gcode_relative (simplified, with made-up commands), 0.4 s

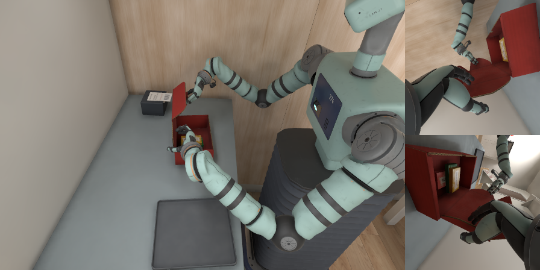R 562 -230 160, 84 11 -53, -13 99 0, 30, tips 13 17 105, 18 59 106, 4 60 105. L 558 42 170, 78 -44 -45, 34 90 -28, 60, tips 13 -4 105, 18 -77 105, 4 -76 105. Base. Camera 440 638 720, 3 -75 -66, -100 -6 2

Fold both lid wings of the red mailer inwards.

T1 G91 G1 X9.2 Y3.4 Z0.4 A0.0 B0.0 C0.0 S22.0
T1 M100 (thumb) 0.1 4.0 -0.2
T1 M100 (index) -0.1 -3.6 0.1
T1 M100 (middle) 0.0 -4.7 0.0
T2 G91 G1 X0.0 Y0.0 Z0.0 A0.0 B0.0 C0.0 S61.8
T2 M100 (middle) 0.0 -0.9 0.0
